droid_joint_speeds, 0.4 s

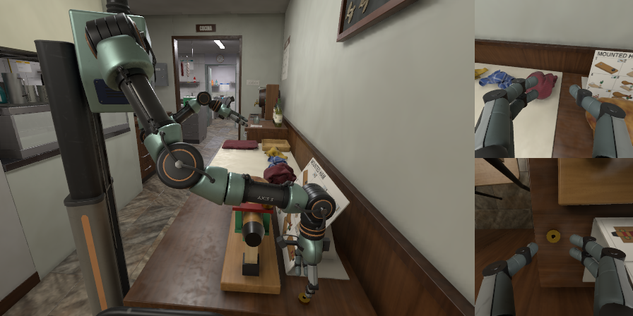R joints 18 27 58 26 -79 -84, 484 -469 72, 0 0 -100, 35 94 0, 49, tips 0 -34 146, 12 33 146, -12 33 146. L joints -3 12 132 17 -69 83, 547 220 389, 84 -19 -51, -26 -96 -6, 48, tips 0 33 145, 12 -32 147, -12 -32 147. Torso joints 865. Base. Camera 165 -854 556, 29 91 -30, 95 -30 1

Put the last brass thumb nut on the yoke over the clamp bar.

[0.13, -0.08, -0.38, -0.07, 0.24, -0.11, 0.67, 0.000, 0.012, -0.001, 0.000, -0.012, 0.000, 0.000, -0.012, 0.000, 0.00, 0.00, 0.00, 0.00, 0.00, 0.00, 0.61, 0.000, 0.000, 0.000, 0.000, 0.000, 0.000, 0.000, 0.000, 0.000, 0.000, 0.000, 0.000, 0.000]
